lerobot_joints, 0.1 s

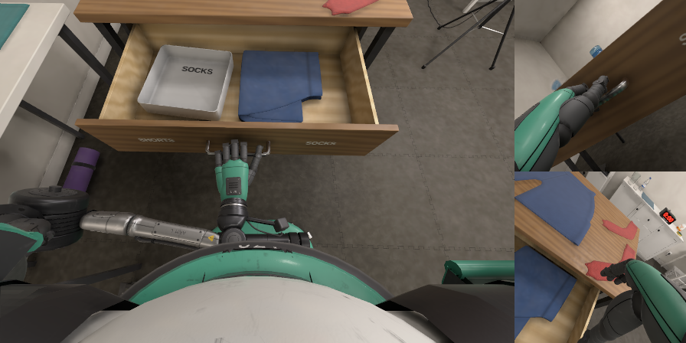R joints 89 45 -46 103 -123 100 -139, 588 -199 1028, 0 0 -100, 100 0 0, 96, tips 15 -12 123, 21 106 124, 4 106 125, -13 107 122, -28 104 102. L joints 42 36 -104 125 -57 -101 99, 354 43 707, 66 2 -75, -75 -5 -66, 0, tips 64 -96 80, 23 -81 105, 5 -84 111, -14 -80 107, -32 -68 91. Torso joints 162. Base. Head 0 57. Camera 164 0 1173, 33 0 -94, 0 -100 0
{"right_j1.pos": 89.3, "right_j2.pos": 44.6, "right_j3.pos": -45.8, "right_j4.pos": 102.8, "right_j5.pos": -122.5, "right_j6.pos": 99.7, "right_j7.pos": -138.5, "right_grip.pos": 100, "right_thumb_x.pos": 14.9, "right_thumb_y.pos": -12.0, "right_thumb_z.pos": 123.1, "right_index_x.pos": 21.1, "right_index_y.pos": 105.6, "right_index_z.pos": 124.2, "right_middle_x.pos": 3.9, "right_middle_y.pos": 106.3, "right_middle_z.pos": 125.3, "right_ring_x.pos": -12.5, "right_ring_y.pos": 106.7, "right_ring_z.pos": 121.6, "right_little_x.pos": -28.2, "right_little_y.pos": 104.3, "right_little_z.pos": 102.2, "left_j1.pos": 42.1, "left_j2.pos": 35.9, "left_j3.pos": -104.2, "left_j4.pos": 124.7, "left_j5.pos": -57.2, "left_j6.pos": -101.2, "left_j7.pos": 99.2, "left_grip.pos": 0, "left_thumb_x.pos": 64.2, "left_thumb_y.pos": -95.7, "left_thumb_z.pos": 79.6, "left_index_x.pos": 23.0, "left_index_y.pos": -80.9, "left_index_z.pos": 105.3, "left_middle_x.pos": 4.8, "left_middle_y.pos": -84.2, "left_middle_z.pos": 110.9, "left_ring_x.pos": -13.6, "left_ring_y.pos": -80.4, "left_ring_z.pos": 107.2, "left_little_x.pos": -31.7, "left_little_y.pos": -67.9, "left_little_z.pos": 90.6, "t1.pos": 162.0, "forward.pos": 0.0, "left.pos": 0.0, "turn_left.pos": 0.0, "pan.pos": 0.0, "tilt.pos": 57.3}

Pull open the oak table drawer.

{"right_j1.pos": 89.2, "right_j2.pos": 44.8, "right_j3.pos": -45.7, "right_j4.pos": 103.1, "right_j5.pos": -122.4, "right_j6.pos": 99.7, "right_j7.pos": -138.4, "right_grip.pos": 100, "right_thumb_x.pos": 14.9, "right_thumb_y.pos": -12.0, "right_thumb_z.pos": 123.1, "right_index_x.pos": 21.1, "right_index_y.pos": 105.6, "right_index_z.pos": 124.3, "right_middle_x.pos": 3.9, "right_middle_y.pos": 106.3, "right_middle_z.pos": 125.3, "right_ring_x.pos": -12.6, "right_ring_y.pos": 106.7, "right_ring_z.pos": 121.6, "right_little_x.pos": -28.2, "right_little_y.pos": 104.3, "right_little_z.pos": 102.2, "left_j1.pos": 42.6, "left_j2.pos": 37.0, "left_j3.pos": -106.9, "left_j4.pos": 126.9, "left_j5.pos": -57.9, "left_j6.pos": -100.7, "left_j7.pos": 99.5, "left_grip.pos": 0, "left_thumb_x.pos": 63.6, "left_thumb_y.pos": -95.9, "left_thumb_z.pos": 79.7, "left_index_x.pos": 22.4, "left_index_y.pos": -67.4, "left_index_z.pos": 97.2, "left_middle_x.pos": 4.7, "left_middle_y.pos": -84.1, "left_middle_z.pos": 110.9, "left_ring_x.pos": -12.4, "left_ring_y.pos": -63.6, "left_ring_z.pos": 97.2, "left_little_x.pos": -32.6, "left_little_y.pos": -81.6, "left_little_z.pos": 94.8, "t1.pos": 162.3, "forward.pos": 0.2, "left.pos": 0.0, "turn_left.pos": 0.0, "pan.pos": 0.0, "tilt.pos": 57.2}
